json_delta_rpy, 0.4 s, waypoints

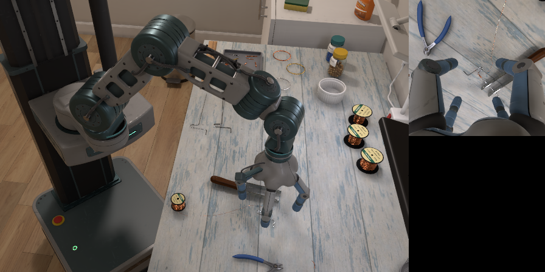R 612 233 60, 4 -3 -100, -60 80 -4, 114, tips 0 -66 158, 66 0 158, 0 67 157, -66 0 158. Camera 980 -259 869, -56 44 -71, 61 79 1

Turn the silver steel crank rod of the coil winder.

{"arm": {"position": {"x": -6.8, "y": 16.8, "z": -8.7}, "rotation": {"roll": 1.3, "pitch": 1.9, "yaw": -6.9}, "thumb": {"thumb_x": 0.0, "thumb_y": -0.3, "thumb_z": 0.0}, "index": {"index_x": 0.6, "index_y": 0.0, "index_z": 0.0}, "middle": {"middle_x": 0.0, "middle_y": -0.2, "middle_z": 0.2}, "ring": {"ring_x": -0.6, "ring_y": 0.0, "ring_z": 0.0}}}
